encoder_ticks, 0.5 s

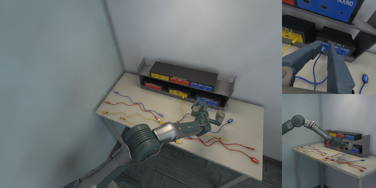R joints 40 54 75 -77 -40 -123, 774 -427 104, 93 3 -36, 2 -100 -5, 21. Torso joints 26. Base. Camera 128 -377 945, 54 34 -77, 38 -91 -13
2506,2661,2897,1175,1593,654,21,26,0,0,2048

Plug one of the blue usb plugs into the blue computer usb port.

2440,2606,3015,1132,1529,630,24,26,0,0,2048
